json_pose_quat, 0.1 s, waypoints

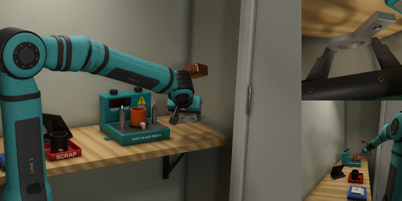R 634 -274 80, 75 5 -66, -7 100 0, 70. Camera -1045 -707 573, 92 31 -25, 33 -94 2
{"arm": {"position": [0.634, -0.274, 0.080], "rotation": [0.414, -0.034, 0.910, 0.014], "gripper": 0.070}}

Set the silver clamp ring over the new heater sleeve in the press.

{"arm": {"position": [0.580, -0.215, 0.125], "rotation": [0.417, -0.014, 0.909, 0.008], "gripper": 0.056}}
